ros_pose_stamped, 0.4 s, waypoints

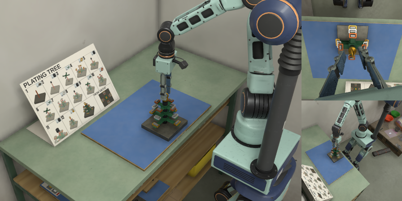R 426 -3 199, 0 0 -100, -29 96 0, 39. Base. Camera -315 1052 1156, 48 -62 -61, -79 -61 0
pose: {position: {x: 0.4255, y: -0.0029, z: 0.1988}, orientation: {x: -0.148, y: 0.989, z: -0.001, w: 0.000}}
gripper: {position: 0.0390}
base: {forward: 0.0000, left: 0.0000, turn_left: 0.000}

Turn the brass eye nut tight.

pose: {position: {x: 0.4257, y: -0.0017, z: 0.1987}, orientation: {x: -0.148, y: 0.989, z: -0.002, w: 0.000}}
gripper: {position: 0.0000}
base: {forward: 0.0000, left: -0.0001, turn_left: 0.000}
